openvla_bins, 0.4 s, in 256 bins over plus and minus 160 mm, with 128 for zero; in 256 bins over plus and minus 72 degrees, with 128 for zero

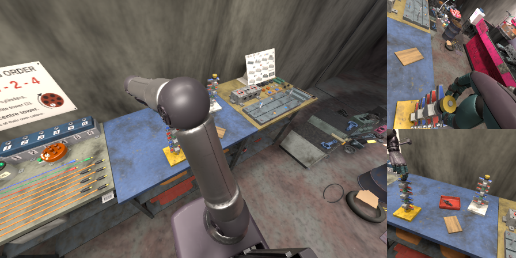R -109 -33 684, 0 66 75, 100 5 -4, 27, tips 13 25 124, 24 67 125, 6 67 125, -10 42 58, -22 41 52. Base. Head -19 48. Camera 1638, 0 -66 -75

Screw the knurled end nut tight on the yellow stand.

128 127 129 128 159 162 33 127 126 128 128 128 128 128 129 128 128 128 129 128 128 129 128 128 128 128 128
